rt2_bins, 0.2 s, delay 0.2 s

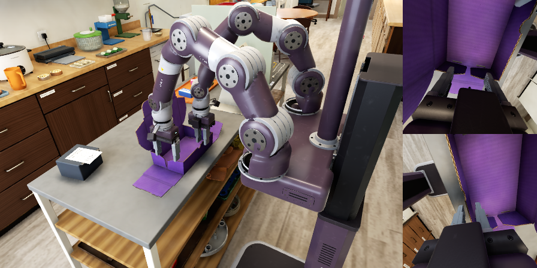R 384 -22 70, 0 0 -100, 100 -1 0, 26. L 447 129 74, 1 0 -100, -100 -4 -1, 73. Base. Camera -114 739 673, 47 -71 -53, -85 -53 -5

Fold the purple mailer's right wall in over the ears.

0 139 91 132 128 129 72 183 128 128 128 128 128 128 57 128 128 128
